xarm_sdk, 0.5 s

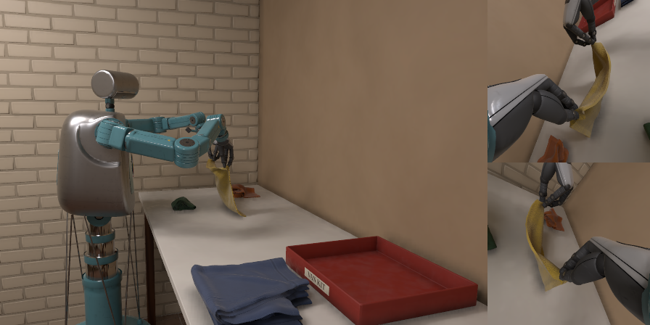R 552 -100 248, -1 0 -100, 74 68 -1, 0, tips 15 40 125, 21 47 125, 4 53 125. L 552 113 249, 0 1 -100, -73 69 0, 0, tips 15 -36 125, 22 -50 126, 5 -49 125. Base. Camera 39 -1875 520, 32 94 -14, 95 -32 1
right.set_servo_cartesian([551.8, -99.8, 247.9, -179.6, -0.2, 132.7])
right.set_gripper_position(0)
right.move_thumb(14.9, 40.3, 125.1)
right.move_index(20.5, 47.3, 124.6)
right.move_middle(4.3, 53.2, 125.1)
left.set_servo_cartesian([552.0, 112.6, 248.7, 179.9, 0.4, -133.5])
left.set_gripper_position(0)
left.move_thumb(15.1, -36.3, 125.4)
left.move_index(21.7, -49.9, 125.5)
left.move_middle(4.9, -49.2, 124.6)
base.move(0.0, 0.0, 0.0)

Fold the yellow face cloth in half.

right.set_servo_cartesian([525.6, -102.6, 318.9, -179.8, 0.0, 134.4])
right.move_thumb(19.1, 72.6, 109.4)
right.move_index(19.0, 29.2, 115.2)
right.move_middle(4.9, 42.6, 120.3)
left.set_servo_cartesian([525.7, 114.0, 319.7, 180.0, 0.2, -135.1])
left.move_thumb(18.8, -70.6, 109.6)
left.move_index(18.4, -29.1, 115.4)
left.move_middle(5.0, -41.5, 120.2)
